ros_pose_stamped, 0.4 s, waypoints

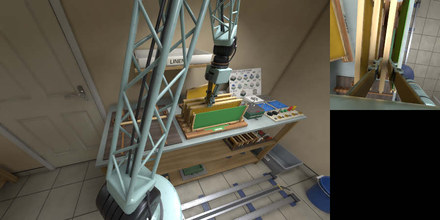R -504 -398 214, -1 0 -100, 2 100 0, 20. Base. Head -106 37. Camera -43 126 629, -22 -77 -60, -96 27 0
pose: {position: {x: -0.5035, y: -0.3984, z: 0.2142}, orientation: {x: -0.010, y: -1.000, z: -0.001, w: 0.004}}
gripper: {position: 0.0200}
base: {forward: 0.0000, left: 0.0000, turn_left: 0.000}
head: {pan: -1.846, tilt: 0.647}

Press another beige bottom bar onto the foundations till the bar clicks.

pose: {position: {x: -0.5035, y: -0.3982, z: 0.1994}, orientation: {x: -0.010, y: -1.000, z: -0.001, w: 0.005}}
gripper: {position: 0.0092}
base: {forward: -0.0001, left: 0.0001, turn_left: 0.000}
